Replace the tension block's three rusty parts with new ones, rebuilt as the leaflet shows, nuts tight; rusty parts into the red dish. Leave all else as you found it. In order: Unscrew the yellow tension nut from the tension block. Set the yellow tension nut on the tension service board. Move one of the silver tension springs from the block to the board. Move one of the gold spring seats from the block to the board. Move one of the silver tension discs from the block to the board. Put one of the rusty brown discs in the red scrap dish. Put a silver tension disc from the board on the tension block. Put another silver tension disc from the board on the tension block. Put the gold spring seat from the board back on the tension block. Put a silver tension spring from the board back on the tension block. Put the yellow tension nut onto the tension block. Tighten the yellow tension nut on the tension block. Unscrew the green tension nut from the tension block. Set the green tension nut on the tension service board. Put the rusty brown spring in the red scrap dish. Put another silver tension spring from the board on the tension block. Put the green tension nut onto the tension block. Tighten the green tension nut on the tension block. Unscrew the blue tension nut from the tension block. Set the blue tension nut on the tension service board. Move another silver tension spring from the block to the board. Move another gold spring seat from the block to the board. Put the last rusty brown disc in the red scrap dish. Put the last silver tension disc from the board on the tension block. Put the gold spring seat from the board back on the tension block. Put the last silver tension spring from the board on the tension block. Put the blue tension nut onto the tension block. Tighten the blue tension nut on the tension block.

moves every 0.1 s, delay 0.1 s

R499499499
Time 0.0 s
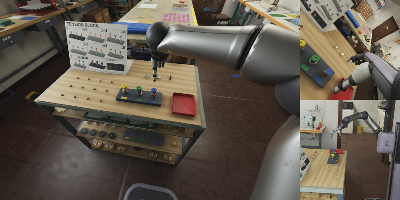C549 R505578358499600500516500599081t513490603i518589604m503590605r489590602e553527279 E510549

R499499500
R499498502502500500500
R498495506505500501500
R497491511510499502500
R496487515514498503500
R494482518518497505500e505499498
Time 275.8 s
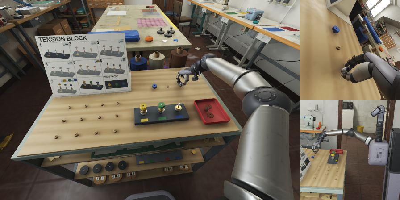C547 R545613390499600501430498572013t513526605i520552606m505551606r492534555e572560302 E493547

Rt500504499i499498499m500498499r500500499
Rt501509497i499496498m500496498r500500497
Rt501511496i499495498
Rt501510497m500496498
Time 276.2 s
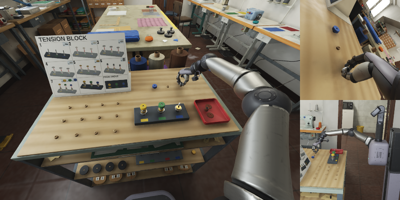C547 R545613390499600501430498572011t513527604i520551605m505551605r492534553e572560302 E493547

R499498499i499494499m500494498r500500498
R499497499r500500498
R499495499r500500498
R499493499
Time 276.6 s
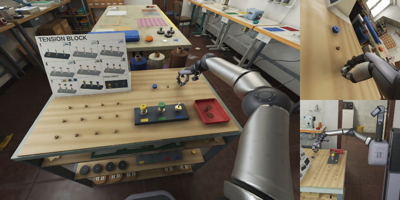C547 R545612390499600501430498572011t513527604i520551606m506550605r492534551e572560302 E493547

R499492499t501510497r500500498
R499490498
R497486493500498500500
R495482485500496500500t500510497m499495498r500501498e512492489
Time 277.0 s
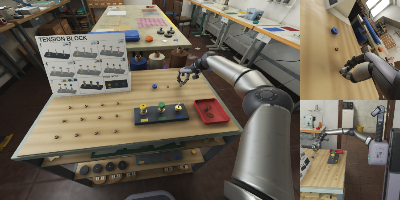C547 R544610390499600501430498571010t513527604i520550606m506550605r492534549e572559301 E493547

R492477472500493500500
R489474460500490501500
R487474450500488500500
R485475445500487500500r500501499
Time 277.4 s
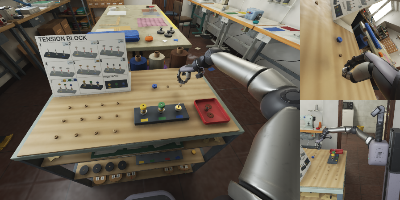C547 R541602378498600501423498564010t513527604i520550605m505550605r492535547e580553293 E493547

R484478442500487500500
R483480441500487500500
R483483441499487500500
R484485443499487500500
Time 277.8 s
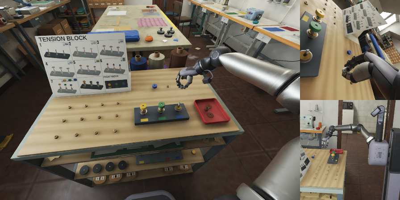C547 R536595359499600502414498552010t513527604i520550605m505550605r492536547e589550281 E493547

R485489449499487500500
R487492455499487500500e517511481
R489498463499487500500e513512487
R492503472499488500500
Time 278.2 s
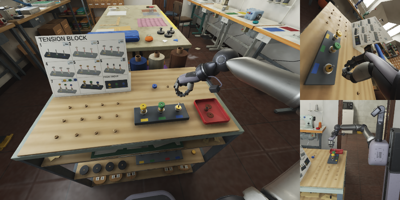C547 R532592343498600501408498538010t513527604i520550605m505550605r492536547e595553274 E493547

R495506483499490500500
R497506491500493500500
R498505497
hold
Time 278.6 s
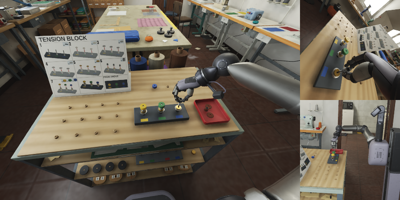C547 R531594338498600501404498529010t513527604i520550605m505550605r492536547e597555273 E493547

hold
hold
R499500499
R498501499
R498502499
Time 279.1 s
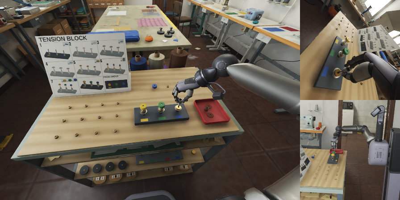C547 R531595338498600501404498529010t513527604i520550605m505550605r492536547e597555273 E493547

R499502500
R499503500
R499503500
hold
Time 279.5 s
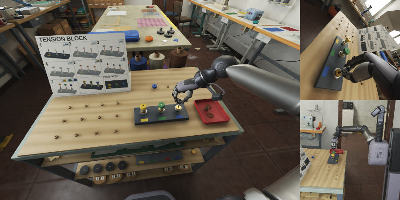C547 R531596339498600501404498529010t513527604i520550605m505550605r492536547e597555273 E493547

hold
hold
R499503499
R499507499
R500511499
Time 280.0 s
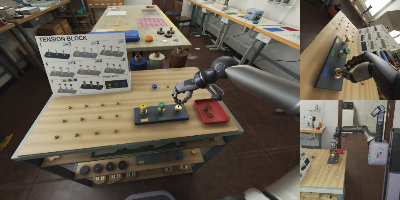C547 R531597338498600501404498529010t513527604i520550605m505550605r492536547e597555273 E493547

R500513500
R499512500
R499511500t500507498i499496498m500497498
Rt500502499i500499499m500499499
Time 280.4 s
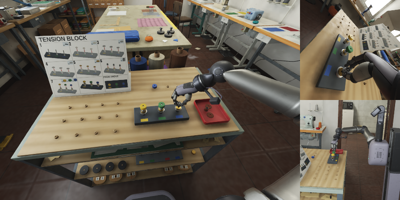C547 R531601339498600501404498529010t513527604i520550605m505550605r492536547e597556274 E493547

R499503499t500499500i500501500m500501500
Rt500498500i500502500m500502500
Rt500497500i500504500m500503500
Rt500496500i500504500m500504500
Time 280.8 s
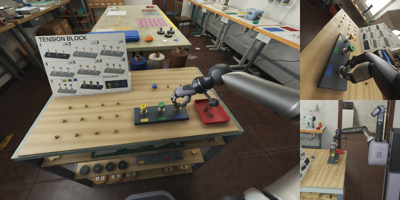C547 R531602338498600501404498529014t513525604i520552605m505551605r492536547e597557274 E493547

Rt500494500i500507500m500508500r500499504
Rt500496500m500506500
Rr500499504
Rr500499505
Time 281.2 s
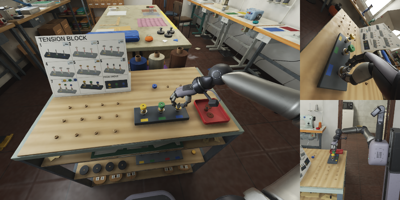C547 R531602338498600501404498529026t513520604i520559605m505559605r492535550e597557274 E493547

hold
Rr500499504
hold
hold
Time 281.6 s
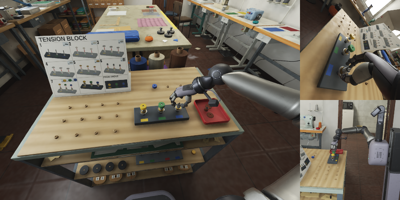C547 R531602338498600501404498529027t513520604i520559605m505559605r492534555e597557274 E493547

R499494500500501500500t500494500i500505500m501506500
R499487500
R498480501500503500500
R497477504500503500500
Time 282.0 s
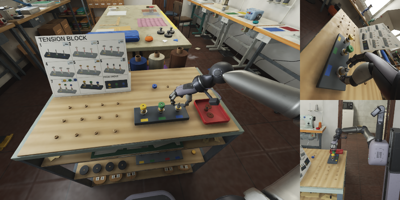C547 R531599339498600501405498530037t512515604i520564605m506564605r492534555e597556273 E493547

R491483515499504500500
R484491528500504500500
R476500541500505500500
R471506550500504500500
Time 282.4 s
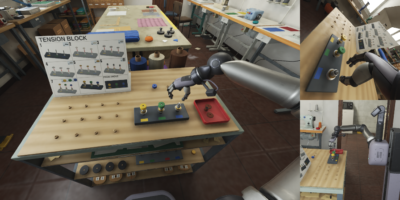C547 R526595347498600500406498535038t512514604i520564605m506565605r492534555e591550279 E493547

R468510555500504500500
R467513557501504500500
R468515556501505500500
R469516554501505500500
